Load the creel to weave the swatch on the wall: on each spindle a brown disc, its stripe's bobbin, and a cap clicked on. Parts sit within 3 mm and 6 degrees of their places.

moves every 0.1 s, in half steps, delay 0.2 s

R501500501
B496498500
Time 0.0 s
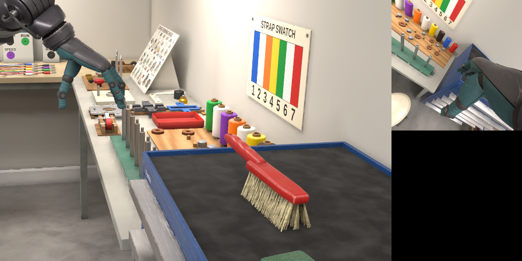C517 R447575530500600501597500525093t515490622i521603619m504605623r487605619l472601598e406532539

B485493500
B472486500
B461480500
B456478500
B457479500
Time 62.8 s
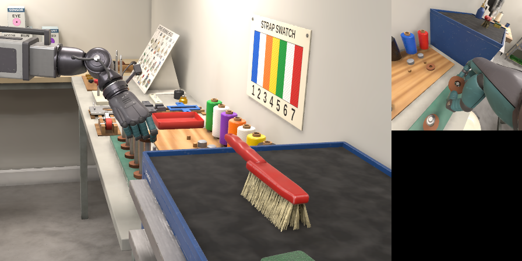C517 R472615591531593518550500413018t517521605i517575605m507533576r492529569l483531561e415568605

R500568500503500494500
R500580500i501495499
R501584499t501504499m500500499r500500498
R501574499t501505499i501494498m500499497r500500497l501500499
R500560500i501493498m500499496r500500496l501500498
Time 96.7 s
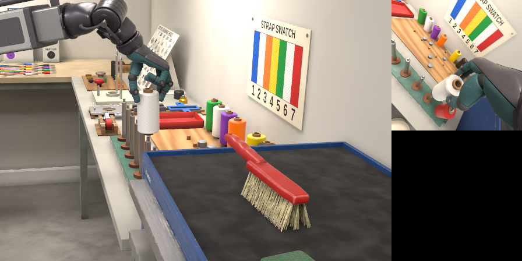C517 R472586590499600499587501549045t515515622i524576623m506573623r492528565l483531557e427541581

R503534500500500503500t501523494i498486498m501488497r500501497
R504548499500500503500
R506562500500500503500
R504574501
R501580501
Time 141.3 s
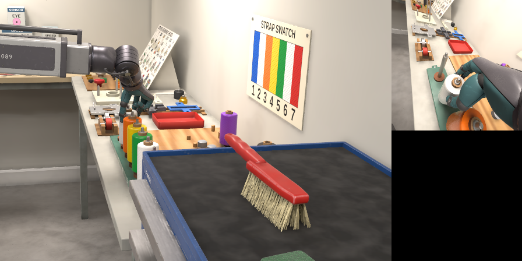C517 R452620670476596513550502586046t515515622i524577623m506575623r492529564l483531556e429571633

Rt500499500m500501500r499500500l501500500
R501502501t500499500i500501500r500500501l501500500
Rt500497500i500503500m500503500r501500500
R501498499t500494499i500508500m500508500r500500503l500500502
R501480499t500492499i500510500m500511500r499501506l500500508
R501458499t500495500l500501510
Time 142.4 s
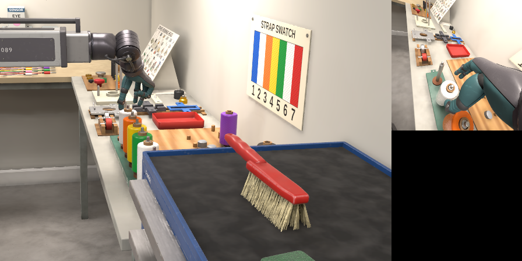C517 R453608669475596513551502586068t515505622i524589623m506588623r492530572l482531564e430561632

R580474439506534503500l500501502
R587486434507536501500r500501501
R587496434506536500500
R587502434506536500500
R586506436506536500500
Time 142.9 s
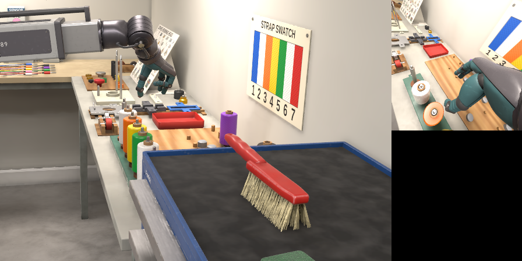C517 R472597655479595524573499569067t515506622i524589623m507589623r492531578l482532570e440553620

R584508434506538500500
R586510433506538500500
R586514436506538500500
R584516437506536500500
R584516437506536500500
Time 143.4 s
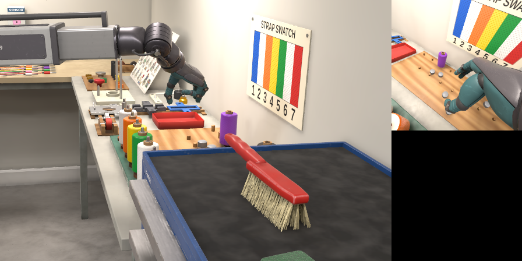C517 R496598637488593536592497540067t515506622i524589623m507589623r492531578l482532570e453555606

R584516437506538500500
R586518436506538500500
R584520437504538501500
R584520437504538501500
R585520439506538500500
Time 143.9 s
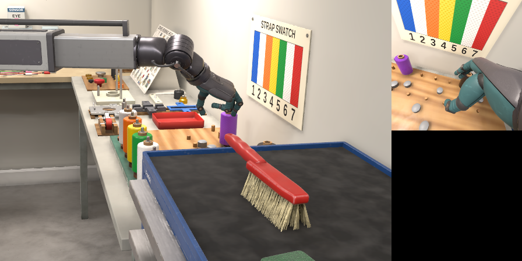C517 R519602620500590544600497506067t515506622i524589623m507589623r492531578l482532570e467560596

R584522440506538500500
R581526440506536500500
R580530441504534499500
R574534447503528500500
R557534461503518500500
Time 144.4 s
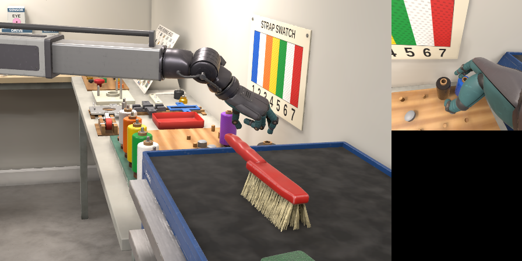C517 R542607603514587546596499472067t515506622i524589623m507589623r492531578l482532570e483565589

R537534475500510500500
R519528487
R506520497
R500510500
R499506501
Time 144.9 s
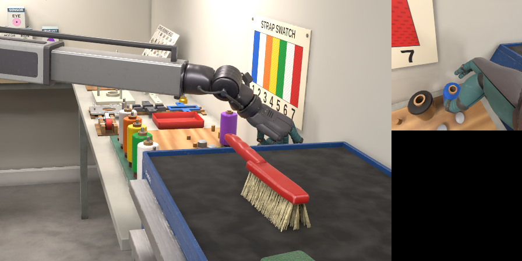C517 R556616593521587545591501458067t515506622i524589623m507589623r492531578l482532570e494572584

hold
R501500501
hold
hold
R500518503t500502500i500497500m500498500
R499536504t500505500i500494500m500495500
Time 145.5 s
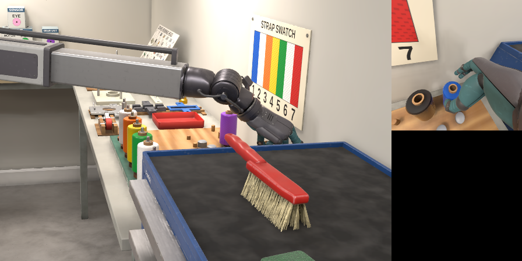C517 R556617593521587545591500457067t515506622i524589623m507589623r492531578l482532570e494574584

R500538503
R501530501t500504500i500494500m500495500
R501518501i500494500m500495500
R500508500t500502500i500494500m500495500
Rt500502500i500494500m500495500
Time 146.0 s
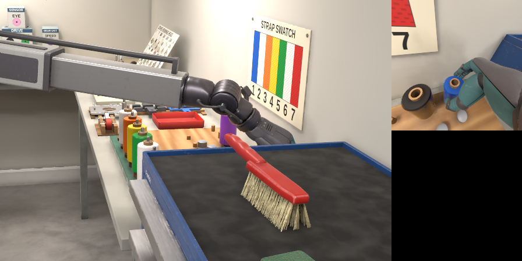C517 R556624594521587545591500457057t515511622i524583623m507584623r492531578l482532570e494580584

Rt500503500i500495500m500495500
Rt500499500i499500500m500495500
Rm500495500
Rt500505499i499498500m500498499
Rt500516498i500493500m500495499r500499497l501499498
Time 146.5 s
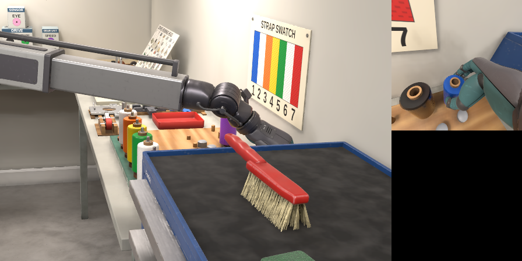C517 R556625594521587545591500457049t515512622i524576623m507577623r492531578l482532570e494581584

Rt501524495i499488499m499491497r500499496l502499496
Rt501524494i499487498m499488496r500499496
R501492501t502525494i499486498m499486496r500499496l502499496
R501480501i499486498r500499496l501499496
R500460500r500499496
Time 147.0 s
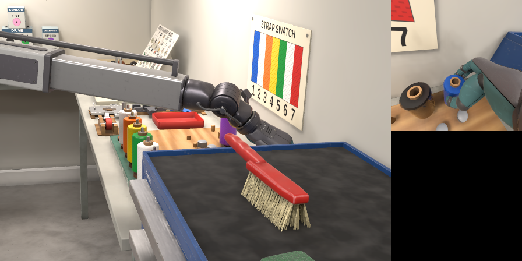C517 R556625594521587545591500457046t515515622i524576623m506576623r492530575l483531567e494581584

R497440500r500499496l501499496
R496416504r500499496l501500496
R491404508
R483396514r500499496
R474400522m500487497r500499496l500500498
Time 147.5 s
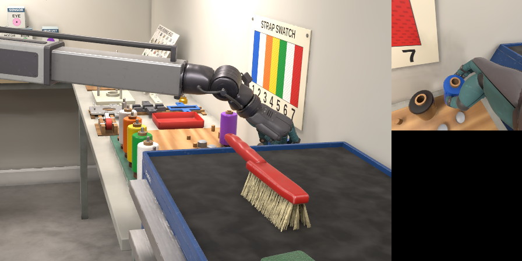C517 R555612594521587545590500457046t515514622i524575623m506576623r492529570l484530561e493570585

R461408535
R450418543
R439436552r500500497l500501499
R429452562
R424470566
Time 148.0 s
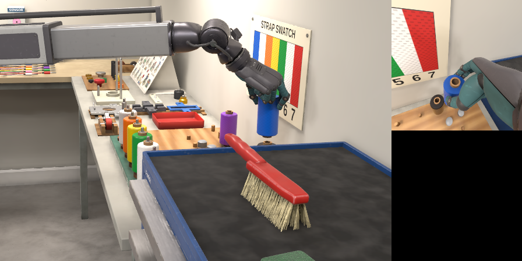C517 R546586602521587545590500457046t515514622i524575623m506576623r492528566l483530557e484547592

R422484569
R420494570503508500500
R419498571501516501500
R417500570501522501500
R417500570501526501500
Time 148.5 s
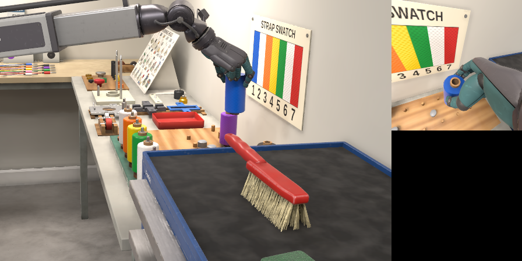C517 R525579620523587545589500455046t515514622i524575623m506576623r492528564l483531556e463541608

R419500571501528501500
R419500571500530500500
R420502570500530503500
R419502571500528503500
R419500571501528501500
